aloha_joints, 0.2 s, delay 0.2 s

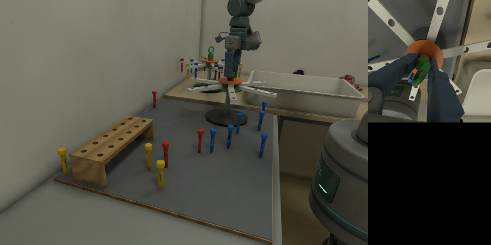R joints 37 24 102 1 53 166, 457 -320 202, 1 1 -100, -40 -92 -1, 28. Torso joints 142. Base. Camera 485 648 409, 15 -90 -41, -98 -18 3
[0.650, 0.425, 1.779, 0.016, 0.929, 2.897, 0.31, 0.142, 0.000, 0.000, 0.000]

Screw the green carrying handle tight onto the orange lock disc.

[0.658, 0.452, 1.734, 0.012, 0.951, 2.477, 0.63, 0.142, 0.000, 0.000, 0.000]
